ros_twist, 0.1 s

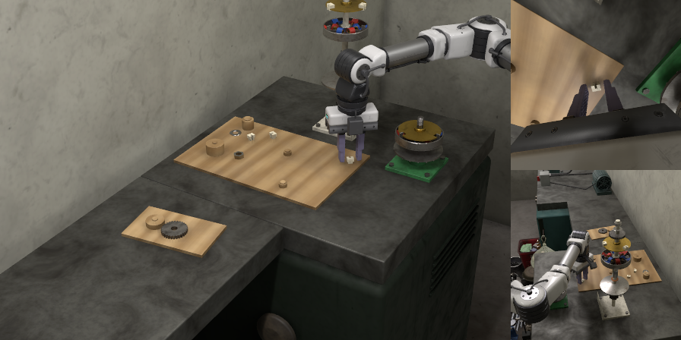R 690 -114 889, 0 0 -100, -95 -30 0, 29. Base. Camera 605 1519 1856, 16 -84 -52, -99 -17 -3

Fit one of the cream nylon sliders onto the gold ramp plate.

twist: {linear: {x: 0.000, y: 0.000, z: 0.000}, angular: {x: 0.01, y: 0.00, z: 0.09}}
gripper: {position: 0.023}
cmd_vel: {linear: {x: 0.000, y: 0.000}, angular: {z: 0.00}}
